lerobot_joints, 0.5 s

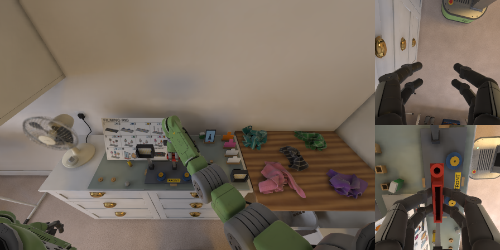R joints -28 37 22 37 141 117 -11, 588 76 173, 1 1 -100, -100 1 -1, 11, tips 18 -13 146, 18 14 146, -18 14 146, -18 -13 146. L joints 72 -4 23 95 117 151 55, 196 549 142, 0 0 -100, -99 -16 0, 59, tips 18 38 146, 18 -37 147, -18 -37 147, -18 37 147. Torso joints 833. Base. Camera 116 2 884, 72 0 -70, 0 -100 0
{"right_j1.pos": -28.1, "right_j2.pos": 37.1, "right_j3.pos": 21.9, "right_j4.pos": 36.9, "right_j5.pos": 141.2, "right_j6.pos": 116.9, "right_j7.pos": -10.6, "right_grip.pos": 9, "right_thumb_x.pos": 18.3, "right_thumb_y.pos": -13.0, "right_thumb_z.pos": 145.9, "right_index_x.pos": 18.4, "right_index_y.pos": 13.8, "right_index_z.pos": 146.2, "right_middle_x.pos": -18.4, "right_middle_y.pos": 13.6, "right_middle_z.pos": 145.9, "right_ring_x.pos": -18.4, "right_ring_y.pos": -13.3, "right_ring_z.pos": 145.8, "left_j1.pos": 72.1, "left_j2.pos": -4.2, "left_j3.pos": 22.8, "left_j4.pos": 95.3, "left_j5.pos": 117.3, "left_j6.pos": 151.1, "left_j7.pos": 54.6, "left_grip.pos": 46, "left_thumb_x.pos": 17.9, "left_thumb_y.pos": 37.7, "left_thumb_z.pos": 146.4, "left_index_x.pos": 18.4, "left_index_y.pos": -36.8, "left_index_z.pos": 146.6, "left_middle_x.pos": -18.4, "left_middle_y.pos": -37.4, "left_middle_z.pos": 146.6, "left_ring_x.pos": -18.4, "left_ring_y.pos": 37.5, "left_ring_z.pos": 146.8, "t1.pos": 833.2, "forward.pos": 0.0, "left.pos": 0.0, "turn_left.pos": 0.0}

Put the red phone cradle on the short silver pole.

{"right_j1.pos": -28.1, "right_j2.pos": 38.8, "right_j3.pos": 19.5, "right_j4.pos": 35.9, "right_j5.pos": 142.7, "right_j6.pos": 114.2, "right_j7.pos": -9.1, "right_grip.pos": 0, "right_thumb_x.pos": 18.3, "right_thumb_y.pos": 8.0, "right_thumb_z.pos": 135.3, "right_index_x.pos": 18.4, "right_index_y.pos": -17.8, "right_index_z.pos": 128.4, "right_middle_x.pos": -18.4, "right_middle_y.pos": -16.4, "right_middle_z.pos": 129.3, "right_ring_x.pos": -18.4, "right_ring_y.pos": 16.6, "right_ring_z.pos": 129.3, "left_j1.pos": 72.1, "left_j2.pos": -4.2, "left_j3.pos": 22.8, "left_j4.pos": 95.2, "left_j5.pos": 117.3, "left_j6.pos": 151.2, "left_j7.pos": 54.6, "left_grip.pos": 46, "left_thumb_x.pos": 17.9, "left_thumb_y.pos": 37.6, "left_thumb_z.pos": 146.4, "left_index_x.pos": 18.4, "left_index_y.pos": -37.2, "left_index_z.pos": 146.7, "left_middle_x.pos": -18.4, "left_middle_y.pos": -37.5, "left_middle_z.pos": 146.6, "left_ring_x.pos": -18.4, "left_ring_y.pos": 37.7, "left_ring_z.pos": 146.6, "t1.pos": 833.2, "forward.pos": 0.0, "left.pos": 0.0, "turn_left.pos": 0.0}
